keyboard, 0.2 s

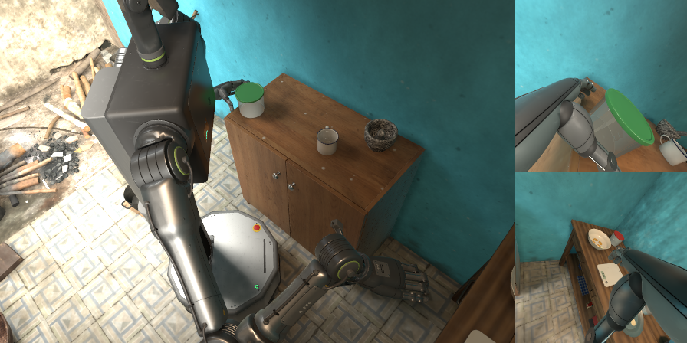R 205 925 316, 0 100 0, 100 0 0, 114, tips 18 -44 125, 25 154 125, 5 155 126, -15 155 122, -36 148 100. L -185 1160 1302, 84 25 -48, -49 -1 -87, 114, tips 18 35 134, 25 -145 133, 5 -147 134, -15 -146 130, -34 -142 107. Camera 2018, -8 80 60, 99 10 0

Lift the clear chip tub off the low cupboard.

L> d15 f1 s9 thumb 0 -8 4 index 0 4 1 ring 0 1 1 little 1 1 1
